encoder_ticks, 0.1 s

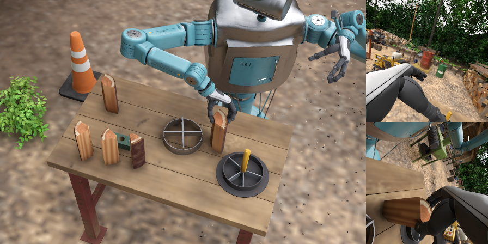R joints 138 69 -115 130 107 -47 -47, 461 -192 943, 44 -2 -90, -7 100 -5, 47, tips 15 16 124, 21 78 125, 4 78 125. L joints 98 51 -27 133 75 -87 109, 465 137 1208, 31 -82 -49, -95 -29 -11, 96, tips 15 12 123, 21 -106 124, 4 -106 125. Torso joints 178. Base. Camera 1598 -474 2391, -61 7 -79, 8 100 3
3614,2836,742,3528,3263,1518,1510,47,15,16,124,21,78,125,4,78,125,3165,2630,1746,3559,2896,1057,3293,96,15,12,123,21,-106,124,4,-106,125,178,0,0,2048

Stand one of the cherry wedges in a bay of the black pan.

3630,2824,773,3508,3311,1486,1493,33,17,45,117,20,59,122,4,67,122,3165,2630,1747,3560,2897,1057,3294,96,15,12,123,21,-106,124,4,-106,125,178,0,0,2048
